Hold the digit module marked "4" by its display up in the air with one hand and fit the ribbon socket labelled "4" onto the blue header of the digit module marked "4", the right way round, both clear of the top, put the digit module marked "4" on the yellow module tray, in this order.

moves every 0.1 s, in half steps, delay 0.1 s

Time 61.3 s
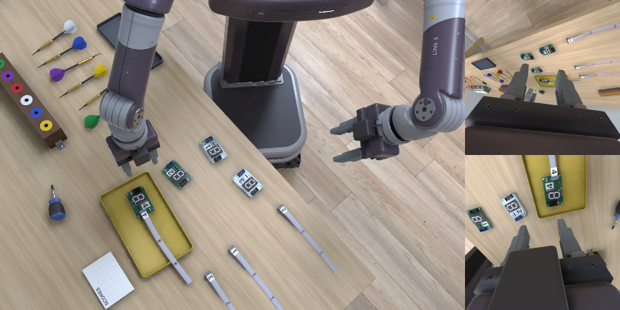C567 R466740341503600494413500450052e484636393 L571705341455589511507516402047e600634400

hold
hold
hold
hold
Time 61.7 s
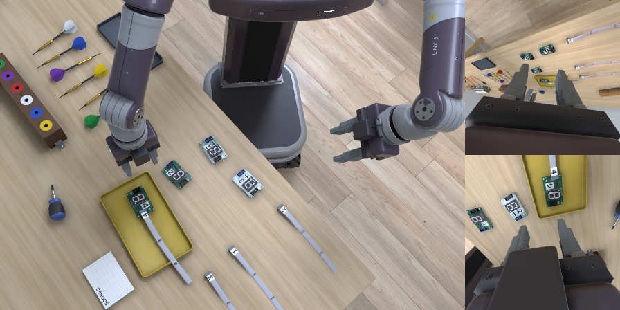C567 R466740341503600494413500450052e484636393 L571705341455589511507516402047e600634400

hold
hold
hold
hold
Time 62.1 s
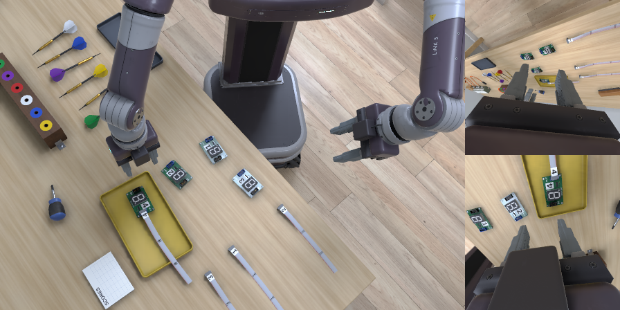C567 R466740341503600494413500450052e484636393 L571705341455589511507516402047e600634400

done
